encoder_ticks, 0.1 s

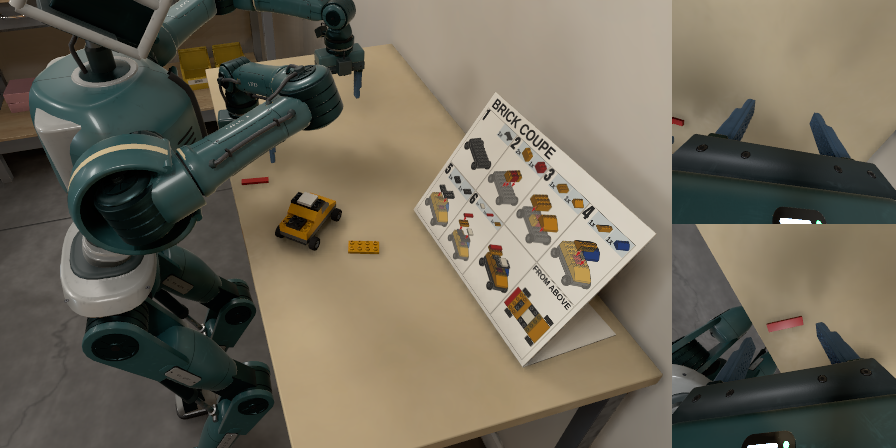R joints 104 -16 -102 99 -79 73 30, 252 149 926, 1 0 -100, 99 -16 1, 86. L joints 101 51 -100 91 96 -88 131, 503 281 972, 1 1 -100, 100 2 1, 78. Torso joints 379. Base. Camera 163 -866 1661, 20 70 -69, 96 -28 -1
3230,1867,886,3169,1144,2878,2395,86,3193,2626,906,3088,3140,1049,3541,78,379,0,0,2048

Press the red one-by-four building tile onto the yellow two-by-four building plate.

3217,1869,872,3169,1136,2866,2392,86,3193,2625,906,3088,3140,1049,3541,78,379,0,0,2048
